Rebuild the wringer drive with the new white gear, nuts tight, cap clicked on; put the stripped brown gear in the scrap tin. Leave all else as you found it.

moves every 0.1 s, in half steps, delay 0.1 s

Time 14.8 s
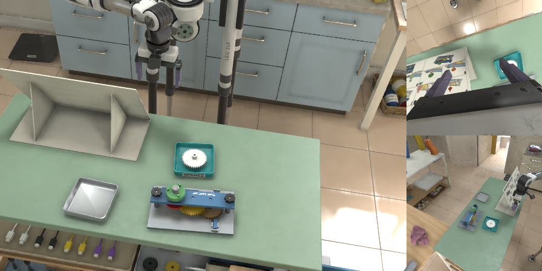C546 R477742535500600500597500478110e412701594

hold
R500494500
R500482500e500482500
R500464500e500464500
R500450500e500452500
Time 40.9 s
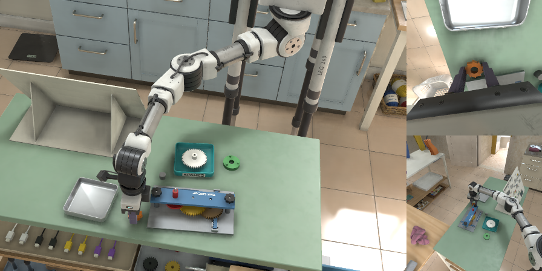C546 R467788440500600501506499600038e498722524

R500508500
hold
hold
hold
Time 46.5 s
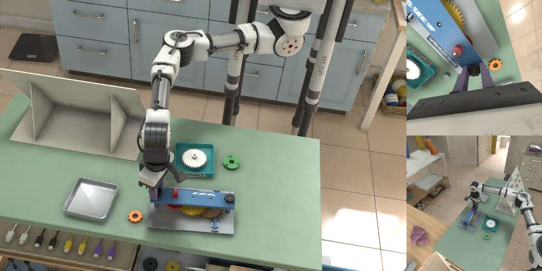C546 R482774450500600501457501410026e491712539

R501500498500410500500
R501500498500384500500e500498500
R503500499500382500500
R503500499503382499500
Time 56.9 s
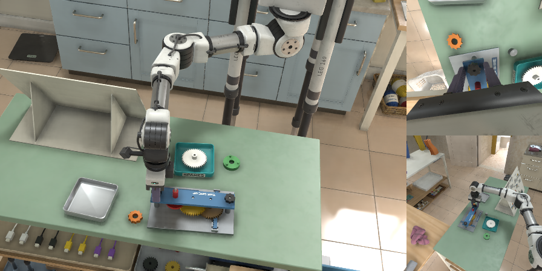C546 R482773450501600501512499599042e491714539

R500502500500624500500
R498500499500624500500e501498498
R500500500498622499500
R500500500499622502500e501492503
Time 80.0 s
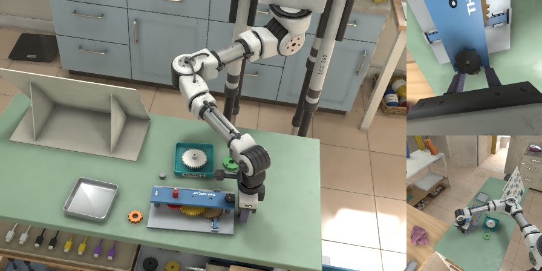C546 R545786446500600501507499600042e499722523

R493416501500562500500e496456502
R492434502500580500500
R490458501500592500500
R490478501500598500500
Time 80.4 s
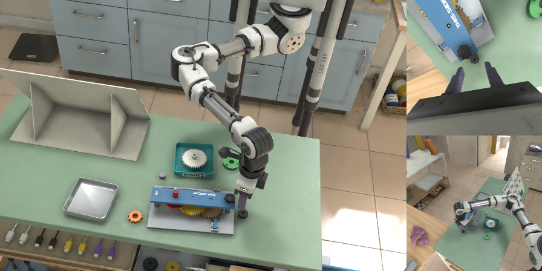C546 R543770446500600500543500590048e498714524

R488488500500600500500e498486508
R490490501500600500500e496482507
R489492503500600500500e497488505
R488490500500600500500e496490507
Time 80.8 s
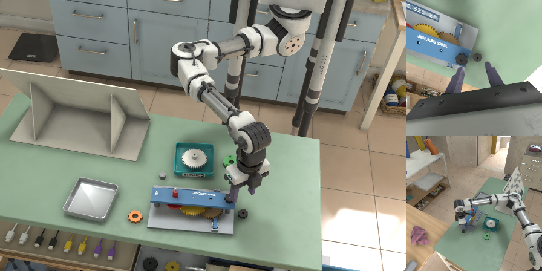C546 R541767446500600501591499542048e498712525

R487498502500602500500e497498505
R488494500499602502500e498492508
R490492501499600502500e496490507
R490494501500600500500e498494503
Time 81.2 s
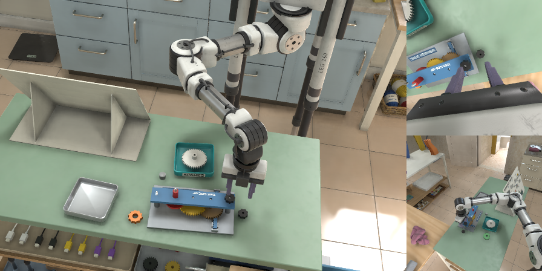C546 R539765446500600501597500474048e497710526

R490490501498600499500e497492505
R487498502498600499500e497492510
R488494500500600500500
R488492500500600500500
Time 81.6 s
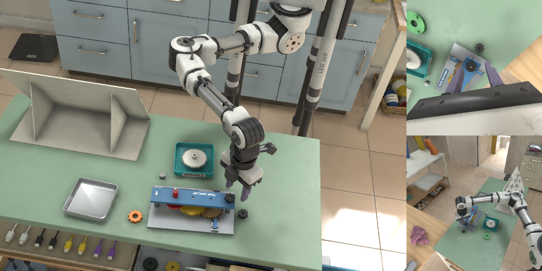C546 R537764447500600500558500418048e497708527

R490494501500600500500e498494503
R489502503500598500500e497494505
R490512501500590500500e498496503
R491520500499576502500e497504505
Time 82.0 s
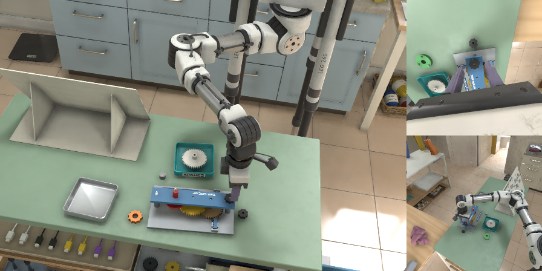C546 R535763447500600501493501400048e496707528

R494518499497546501500e497504505
R498514499
R500508500500504500500
hold
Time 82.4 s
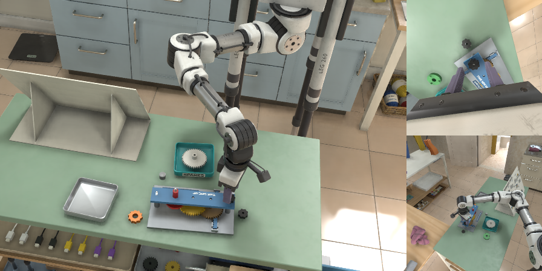C546 R533766447500600500458500409048e496708529

hold
hold
R500522500500502500500
R499542502500504500500
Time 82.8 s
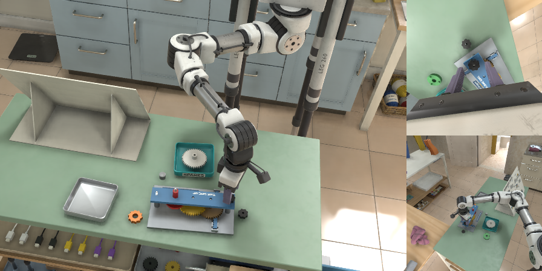C546 R534767447500600501457501410048e496708529

R501542503500504500500
R499522502
hold
hold
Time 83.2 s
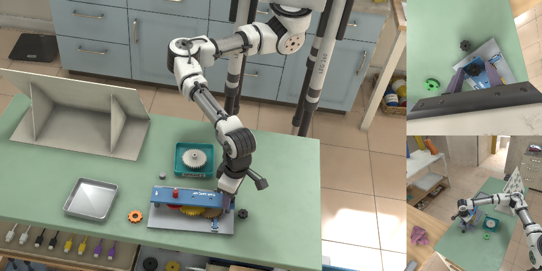C546 R534774447500600501455500410048e496712529

R500500500500500500460
R500500500500500500460
R500500500500500500460
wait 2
R500500500500500500464
hold
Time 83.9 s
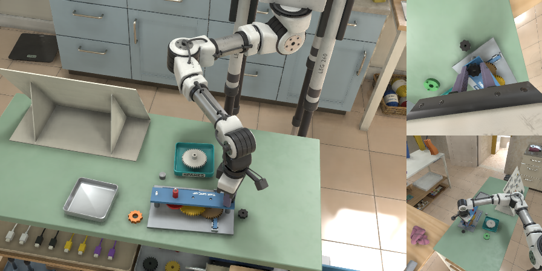C546 R534774447500600501455500410027e496712529

hold
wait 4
R500500500500454500500
R500500500500408500500e500500500
R502500501500382500500
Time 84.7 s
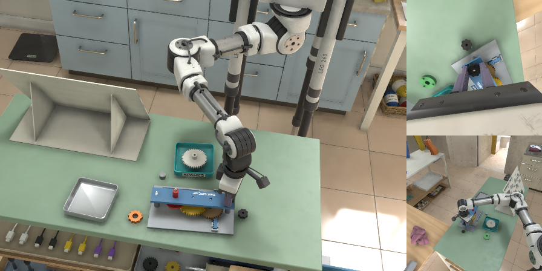C546 R534774447500600500473500404026e495712529

R502500501503382499500e501498498
R502500501502380501500
R502500501502380501500e501502498
R502500501502380501500
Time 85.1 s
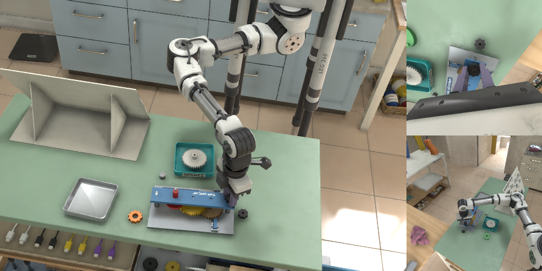C546 R534774447500600500552500415026e495712529

R501500503502380501500e501496498
R501500503502380501500
R501500503502380501500
R501500503502382501500e500502500
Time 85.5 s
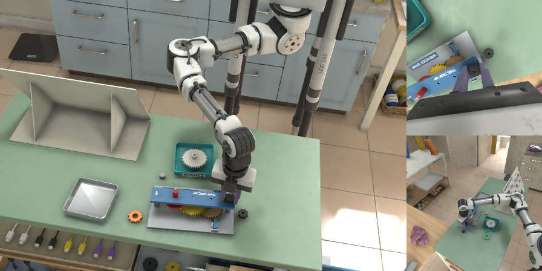C546 R534774447501600500598499481026e495713529

R501500503503382502500
R500500504503380502500e502494497
R500500504502380501500
R500500504502380501500e501494498
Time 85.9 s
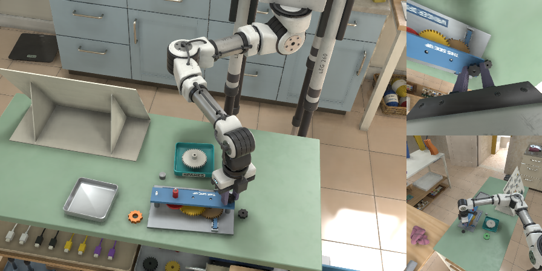C546 R534773447501600500581499559026e495713529

R499500502501380503500
R499500502501380503500
R499500502501380503500e501498498
R497500501501380503500
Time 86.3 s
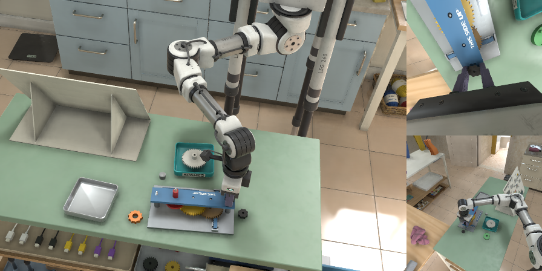C546 R534773447501600500511500599026e495714529

R497500501501380503500
R497500501502382501500e500502500
R497500501502382501500
R498500499502380501500
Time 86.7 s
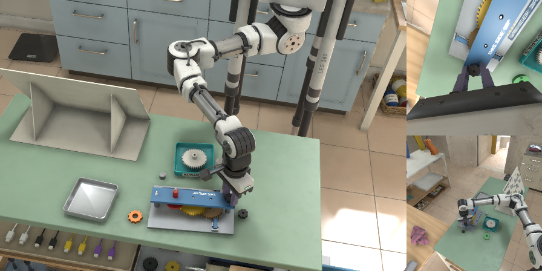C546 R534773447501600500435500576026e495714529

R498500499502380501500
R498500499502380501500
R498500499502388501516
R498500499502426501500
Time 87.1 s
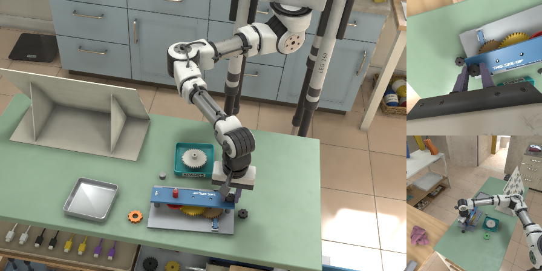C546 R534773447501600500400501503026e495716529

hold
hold
R498500499499500502500
hold
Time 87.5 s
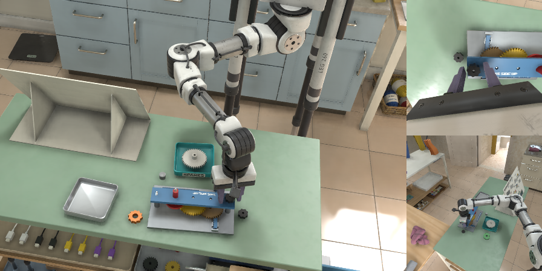C546 R533773447501600501402501481042e495717529

R500500500500500500500
hold
hold
hold
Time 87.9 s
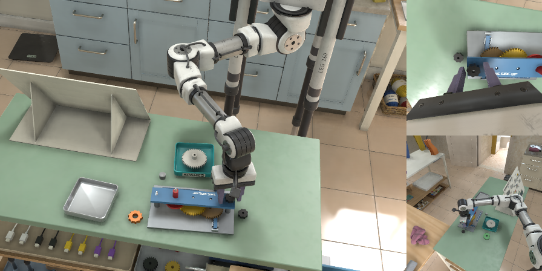C546 R533773447500600500402500481042e495717529

R502500501500548500500
R502500501500594500500
R502500501500620500500
R500500500500622500500
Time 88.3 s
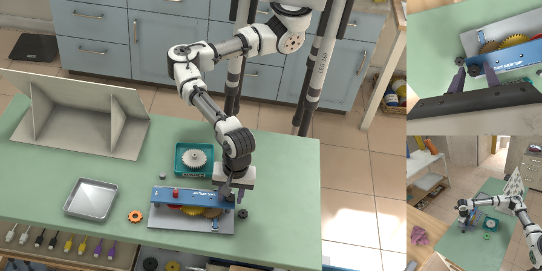C546 R534773447501600501402500521042e495718529

R500500500499622502500
R500500500499622502500
R500500500500622500500
R500500500500624500500
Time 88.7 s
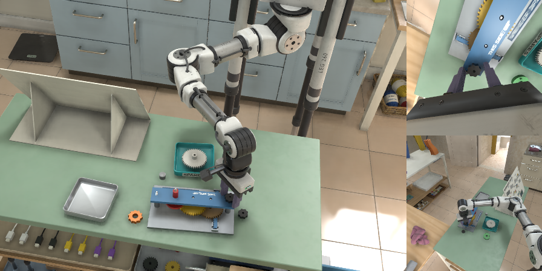C546 R534773447500600500451500587042e496721529

R500500500500624500500
R500500500499622502500
R500500500499622502500
R500500500500622500500
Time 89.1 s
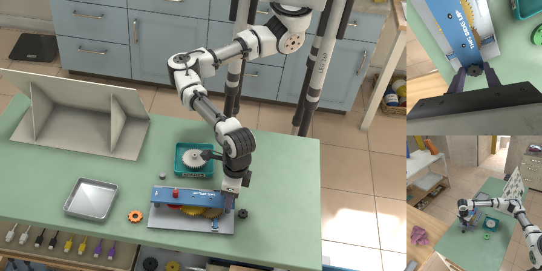C546 R534773447500600500533500594042e496725528

R500500500498622499500
R498500499498622499500
R499500502500622500500e488408505
R500500500500622500500
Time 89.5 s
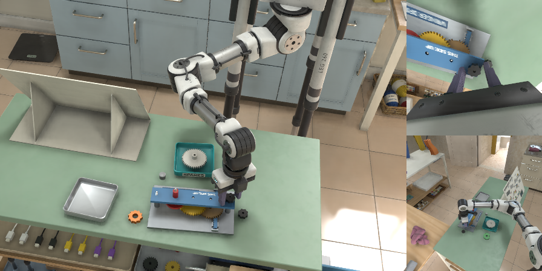C546 R534773447501600500592499538042e497729528

R496496502499626502500
R502500501498626499500
R498500499500624500500
R500500500500622500500
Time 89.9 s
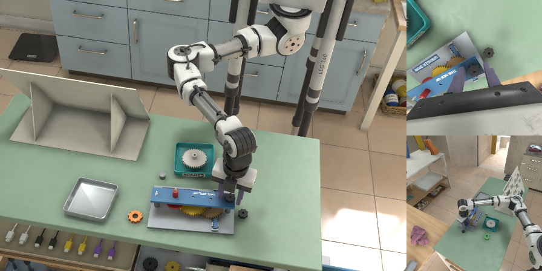C546 R533773447500600500590500456042e495718529

R500500500498622499500
R500500500498622499500
R500500500500622500500
R500500500500622500500
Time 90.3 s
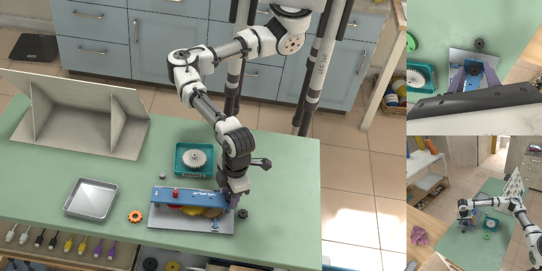C546 R533773447500600500527500404042e496721529

R500500500499622502500e498412503
R500500500499616502460
R497496501499576502460
R502504501499532497460
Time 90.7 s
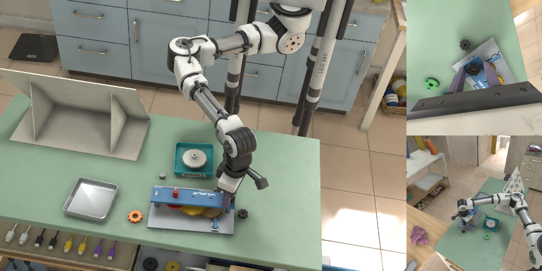C546 R534773448499600501449500414042e496711529

hold
R500500500500500500462
R500498500
hold
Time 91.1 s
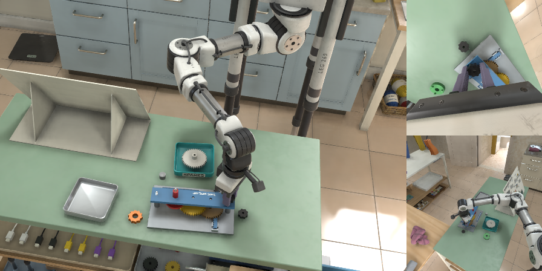C546 R534774447500600501444501417026e495712529

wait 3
R500496500
hold
hold
R500496500500454500500e501494498
R500496500500406500500
R500496500500380500500e501496498
R500496500500378500500
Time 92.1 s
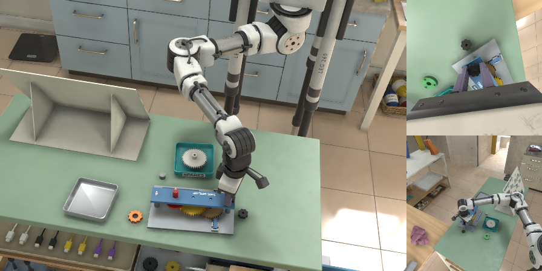C546 R534774447500600500471501404026e495712529

R500496500502378501500e501500498
R499496502502378501500
R499496502502378501500e501496498
R499496502502376501500
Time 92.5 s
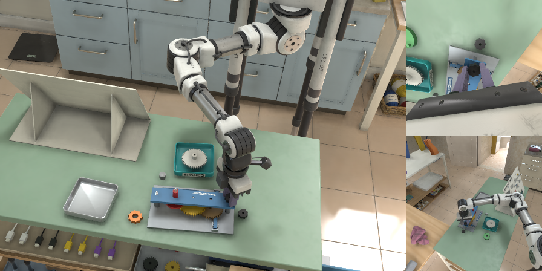C546 R534773447500600500552500415026e495713529

R499496502502376501500e501496498
R500496500502378501500
R500496500502378501500e501498498
R499496502502378501500
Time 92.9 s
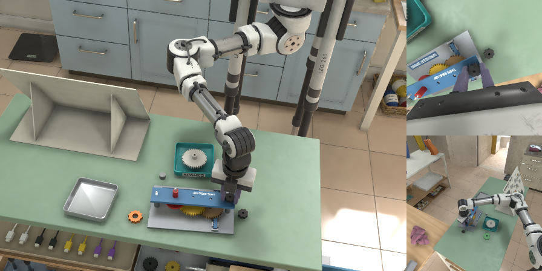C546 R534773447501600500598499483026e495713529

R499496502502378501500e502492497
R499496502502378501500
R500496500501378503500e501496498
R500496500501378503500
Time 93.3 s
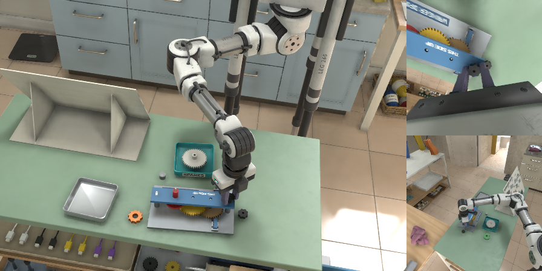C546 R534773447501600500579499562026e495713529

R498496499501376503500e501496498
R498496499502376501500
R498496499502378501500e502494497
R499496502500378500500
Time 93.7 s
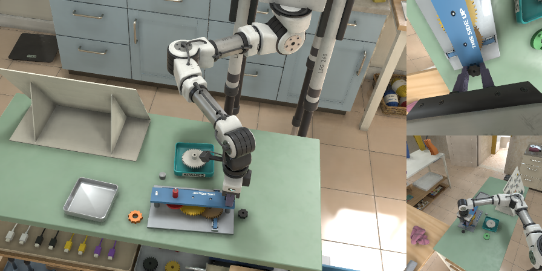C546 R534773447501600501505499600026e495714529

R499496502500378500500e500498500
R499496502502378501500
R498496499502378501500e502494497
R498496499502376501500
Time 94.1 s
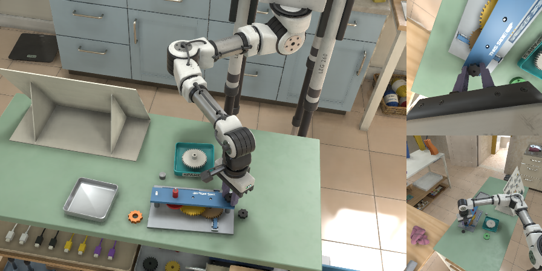C546 R534773448501600500429500571026e495714529

R500496500500376500500e501494498
R499496502500386500516
R499496502502426501500
R499496502502468501500
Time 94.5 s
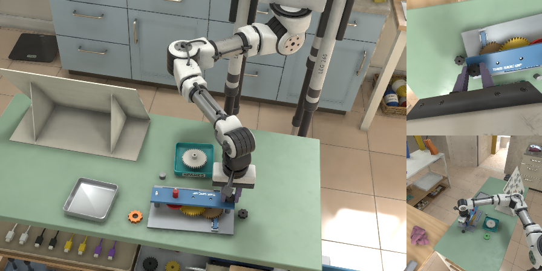C546 R534773447501600500400501495026e495714529

hold
R500498500500500500500
hold
hold
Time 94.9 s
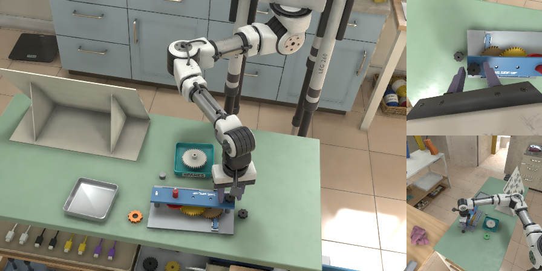C546 R533773448500600501402501481042e495714529

hold
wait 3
R500502500
hold
hold
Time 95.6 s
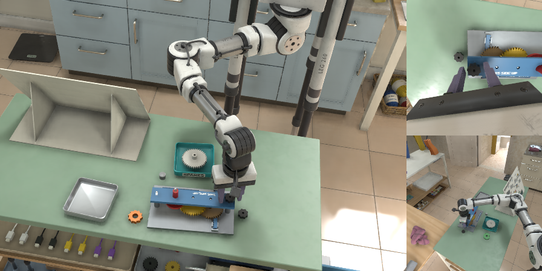C546 R534773447500600501402501481042e495714529

hold
R500500500500546500500e501492498
R500500500499594502500
R500500500499620502500
